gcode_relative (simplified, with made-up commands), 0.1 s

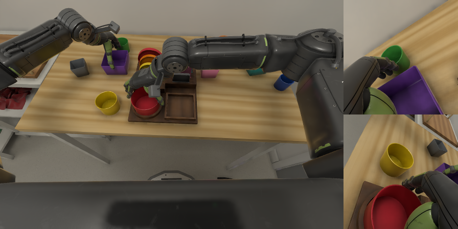R 399 92 65, -4 1 -100, 32 95 -1, 96, tips 15 -17 121, 21 109 123, 4 111 123, -12 111 119, -28 109 99. L 625 235 65, 1 -9 -100, -100 1 -1, 96, tips 15 19 120, 21 -111 121, 4 -112 122, -12 -112 118, -28 -110 98. Base. Head -1 61. Camera 89 1 506, 49 -1 -87, -1 -100 0

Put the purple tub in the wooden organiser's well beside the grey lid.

T2 G91 G1 X0.1 Y0.1 Z-4.1
